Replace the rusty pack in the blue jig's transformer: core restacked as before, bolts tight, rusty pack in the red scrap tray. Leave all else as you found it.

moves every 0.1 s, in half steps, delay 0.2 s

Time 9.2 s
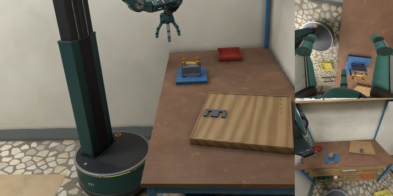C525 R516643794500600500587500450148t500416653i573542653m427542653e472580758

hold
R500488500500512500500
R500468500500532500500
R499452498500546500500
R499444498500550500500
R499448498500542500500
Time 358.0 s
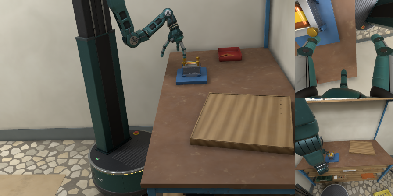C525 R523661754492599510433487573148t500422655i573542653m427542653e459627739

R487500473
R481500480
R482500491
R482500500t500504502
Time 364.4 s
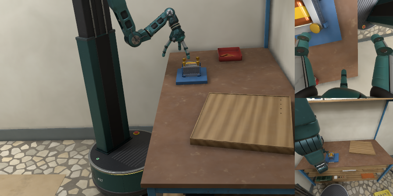C525 R527661756491599509434487574148t500408649i573542653m427542653e463626741

R541498493
R541498493
R538498495t500501500
R533498495
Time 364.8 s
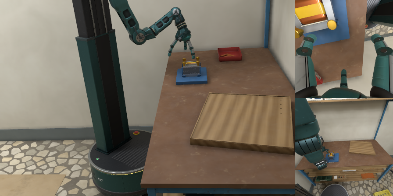C525 R536660755492599509434488574148t500415653i573542653m427542653e471623742

R525500492
R518500487
R512500483
R507500479
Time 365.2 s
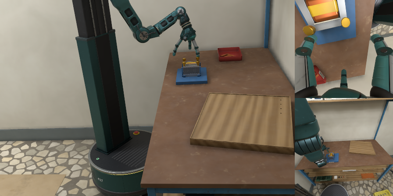C525 R542660753492599509433487574148t500418653i573542653m427542653e475622742

R504500476t500495498
R498500474t500493497
R491500473t500491497
R484500472t500489496
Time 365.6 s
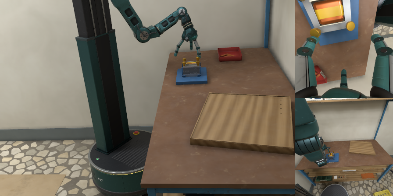C525 R544660751492599510432487572148t500422655i573542653m427542653e475622741

R476502474t500489496
R472500480
R476498496
R479500508t500503501
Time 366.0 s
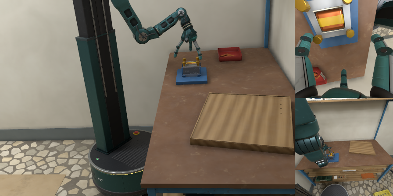C525 R541660746492599509433488573148t500409650i573542653m427542653e473623740

R486502516t500505502
R491502518t500507503
R495500521t500509504
R499500525t500511505
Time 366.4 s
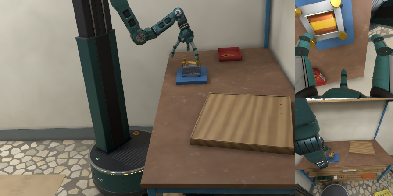C525 R537660748492599509434488575148t500408649i573542653m427542653e470624740

R505500527t500512505
R515500526t500511504
R523500520
R521502507t500499500
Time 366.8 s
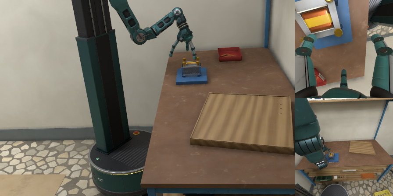C525 R537660752492599509435488575148t500419654i573542653m427542653e471623742

R518500495t500495499
R515498490t500495498
R513498487t500493497
R513500482t500490496
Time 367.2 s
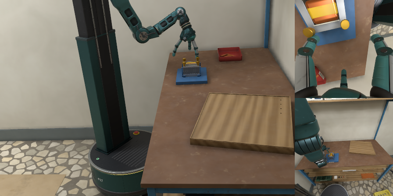C525 R541660753491599510433487574147t500423655i573542653m427542653e474622742

R509500478t500488496
R503500474t500486495
R498500474t500485495
Rt500485494
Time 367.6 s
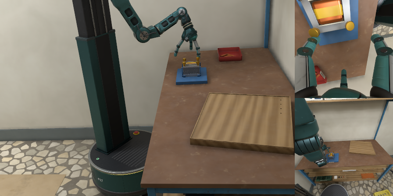C525 R543660751492599510432487572147t500422655i573542653m427542653e475622741

Rt500490495
hold
Rt500505503
R500500504t500508504
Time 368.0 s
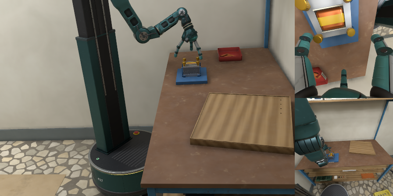C525 R543660747492599509433488573148t500407648i573542653m427542653e475622741

R498500501
R493500495t500507503
R485500492t500508503
R479500495t500508503
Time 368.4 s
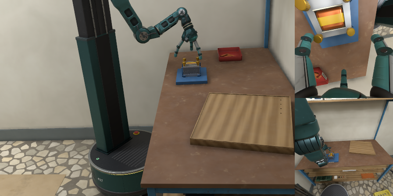C525 R543660747492599509434488574148t500411651i573542653m427542653e475622740

R478500500t500509503
R478500505t500510503
R479500511t500511504
R484500517
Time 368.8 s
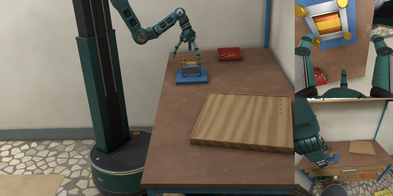C525 R539660746492599509434488574148t500412651i573542653m427542653e471623740

R491500522t500510503
R499500525
R506500521t500501500
R510500515t500495499
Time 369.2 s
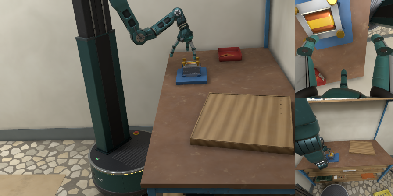C525 R537660750492599509434488574147t500423655i573542653m427542653e470624741

R512500510t500493498
R514500506
R518500500
R520500495t500494498
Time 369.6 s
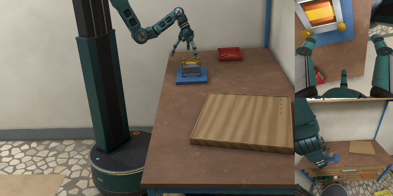C525 R539660753492599509434488574148t500420654i573542653m427542653e473623742

R519500488
R518500482t500490497
R511500477t500489496
R503500474t500489496
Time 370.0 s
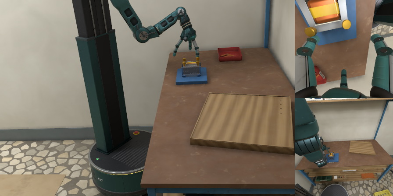C525 R543660752492599510433487573148t500421654i573542653m427542653e475622742

R495500471t500488496
R486500471t500489496
R480500479
R479500490t500501500
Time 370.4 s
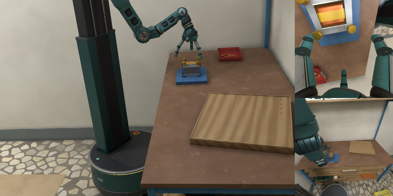C525 R543660748492599509433488573148t500409650i573542653m427542653e474622740

R482500500t500504501
R483502506t500506502
R486500512t500508503
R488500517t500510504
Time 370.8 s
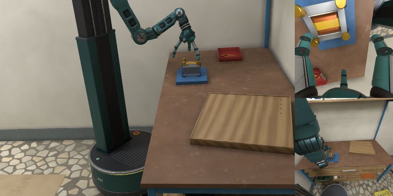C525 R539660747492599509434488574148t500408649i573542653m427542653e471623740

R491500522t500511505
R497500526t500512505
R506500526t500511504
R513500522
